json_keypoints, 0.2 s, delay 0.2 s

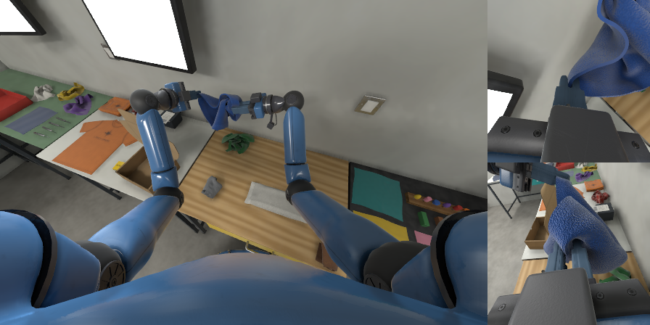R 653 32 1237, 26 91 -32, 96 -27 1, 14. L 701 191 1267, 77 -49 -39, -53 -17 -83, 3. Base. Head 0 56. Camera 102 0 1662, 56 0 -83, 0 -100 0
{"right": {"points": [622.0, -77.6, 1274.8, 636.8, 36.4, 1236.5, 669.3, 27.3, 1236.7]}, "left": {"points": [608.1, 250.1, 1314.0, 695.0, 188.7, 1257.2, 707.1, 192.6, 1276.3]}, "base": [0.0, 0.0, 0.000], "head": [0.001, 0.977]}

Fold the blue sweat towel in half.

{"right": {"points": [615.9, -93.4, 1273.1, 614.6, 25.1, 1234.8, 678.9, 7.2, 1235.3]}, "left": {"points": [602.6, 244.1, 1334.5, 693.5, 190.6, 1276.4, 702.2, 189.5, 1294.4]}, "base": [0.2, 0.0, 0.000]}
